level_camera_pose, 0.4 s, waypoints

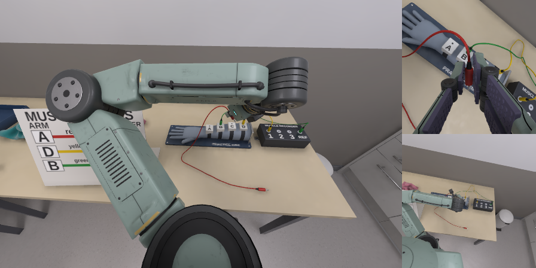R 107 293 378, -13 74 66, 83 -29 49, 11. Base. Camera 531, 0 73 68, 100 0 0
R527573345487574566583471549011 B500500500

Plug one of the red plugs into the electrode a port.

R516583360483561578594486531000
